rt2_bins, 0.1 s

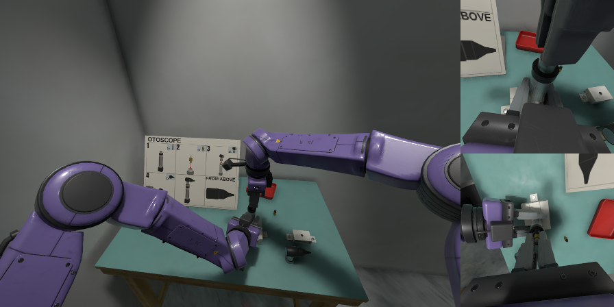R 536 -87 174, 0 1 -100, 99 -10 0, 11. L 542 -87 78, 81 -38 -46, -42 -91 0, 30. Camera 139 -2 616, 84 -2 -54, -2 -100 0

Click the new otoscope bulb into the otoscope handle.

0 128 128 125 128 128 128 255 128 128 128 128 128 128 201
